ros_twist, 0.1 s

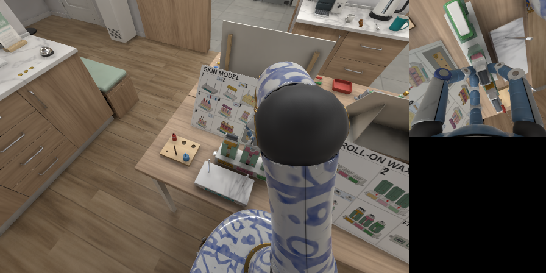R 425 162 166, -12 -8 -99, -61 80 1, 15, tips 0 -12 142, 20 16 147, -8 -3 139. Base. Camera 6 180 732, 53 24 -81, 41 -91 0

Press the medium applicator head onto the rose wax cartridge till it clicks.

twist: {linear: {x: 0.009, y: 0.000, z: -0.022}, angular: {x: 0.00, y: 0.00, z: 0.00}}
gripper: {position: 0.000}
thumb: {thumb_x: 0.000, thumb_y: 0.000, thumb_z: 0.000}
index: {index_x: 0.000, index_y: 0.000, index_z: 0.000}
middle: {middle_x: 0.000, middle_y: 0.000, middle_z: 0.000}
cmd_vel: {linear: {x: 0.000, y: 0.000}, angular: {z: 0.00}}
